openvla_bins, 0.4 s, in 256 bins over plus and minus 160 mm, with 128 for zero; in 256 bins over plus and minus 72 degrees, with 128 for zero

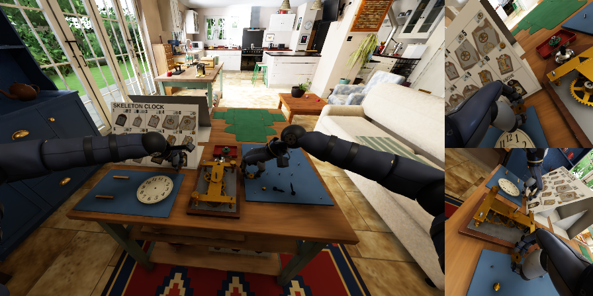R 115 108 585, 1 80 60, -93 -21 31, 16, tips 15 31 124, 24 62 125, 6 62 125, -10 42 57, -22 41 51. L -188 82 633, 0 80 60, 1 60 -80, 17, tips 15 -32 123, 23 -64 125, 6 -64 125, -10 -41 57, -22 -41 52. Base. Camera 508, 0 -80 -60

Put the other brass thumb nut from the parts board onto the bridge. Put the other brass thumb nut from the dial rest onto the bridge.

102 126 86 128 67 83 3 128 128 128 128 128 128 128 128 128 128 128 128 128 128 128 163 97 114 128 143 139 6 129 126 127 128 129 128 128 129 128 128 126 127 128 127 127 128 128 128
